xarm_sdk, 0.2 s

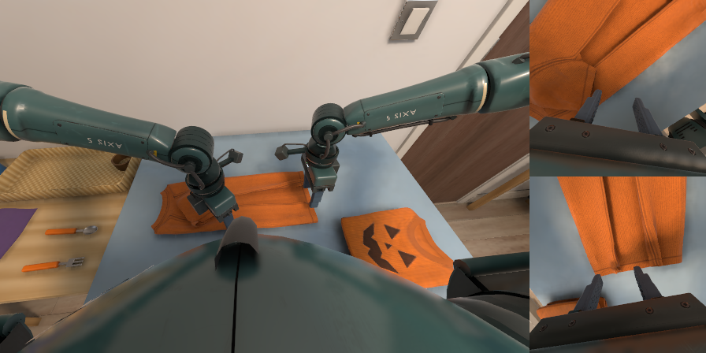R 373 -158 57, -9 0 -100, 100 1 -9, 56. L 322 71 63, -9 -6 -99, -80 -59 11, 56. Base. Head -6 52. Camera 104 -8 487, 62 -6 -78, -10 -99 0
right.set_servo_cartesian([373.0, -158.1, 57.1, -174.6, 0.1, 90.3])
right.set_gripper_position(430)
left.set_servo_cartesian([321.9, 71.2, 63.2, 173.8, 0.1, -53.6])
left.set_gripper_position(433)
base.move(0.0, 0.0, 0.0)
head.move(-5.8, 51.7)

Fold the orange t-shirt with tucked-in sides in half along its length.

right.set_servo_cartesian([368.3, -159.1, 57.6, -174.9, -0.1, 94.2])
right.set_gripper_position(384)
left.set_servo_cartesian([332.2, 67.2, 64.7, 174.0, 0.2, -52.0])
left.set_gripper_position(395)
